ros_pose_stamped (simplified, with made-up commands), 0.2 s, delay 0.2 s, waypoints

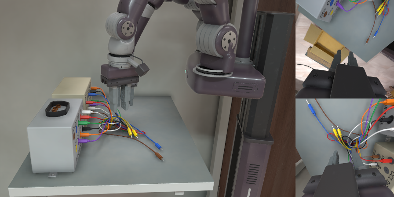R 389 91 130, -1 3 -100, 92 40 0, 42. L 326 394 237, 3 -4 -100, -72 -69 1, 25. Base. Camera 131 1083 524, 15 -93 -34, -98 -17 4
right_pose: {position: {x: 0.3893, y: 0.0909, z: 0.1295}, orientation: {x: -0.547, y: -0.837, z: -0.008, w: 0.012}}
right_gripper: {position: 0.0419}
left_pose: {position: {x: 0.3259, y: 0.3935, z: 0.2374}, orientation: {x: 0.920, y: -0.391, z: 0.024, w: 0.013}}
left_gripper: {position: 0.0248}
base: {forward: 0.0000, left: 0.0000, turn_left: 0.000}

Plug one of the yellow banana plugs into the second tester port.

right_pose: {position: {x: 0.3630, y: 0.1096, z: 0.1019}, orientation: {x: -0.450, y: -0.893, z: 0.002, w: 0.003}}
left_pose: {position: {x: 0.3257, y: 0.3934, z: 0.2376}, orientation: {x: 0.920, y: -0.391, z: 0.024, w: 0.013}}
base: {forward: -0.0003, left: 0.0000, turn_left: 0.000}
